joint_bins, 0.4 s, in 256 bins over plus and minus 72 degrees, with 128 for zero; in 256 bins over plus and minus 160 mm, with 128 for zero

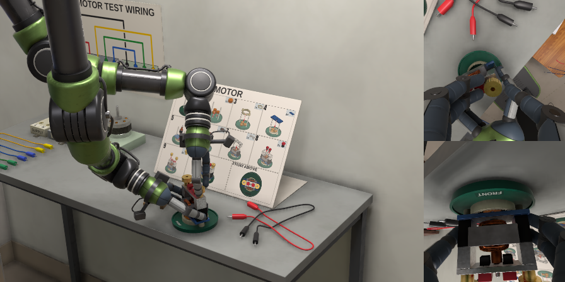R joints -53 2 54 -56 -91 14, 433 -79 46, 78 -18 -59, 22 98 0, 83, tips 0 -51 145, 12 49 146, -12 50 146. L joints -36 19 62 39 -89 79, 432 -119 121, 0 1 -100, -69 -72 -1, 28, tips 0 23 145, 12 -22 147, -12 -22 147. Torso joints 832. Base. Camera -417 -1299 855, 55 73 -39, 79 -61 -4

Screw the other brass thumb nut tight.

128 128 128 128 128 128 139 128 128 128 128 128 128 128 128 128 122 115 146 102 175 210 56 128 128 128 128 128 128 128 128 128 128 128 128 128
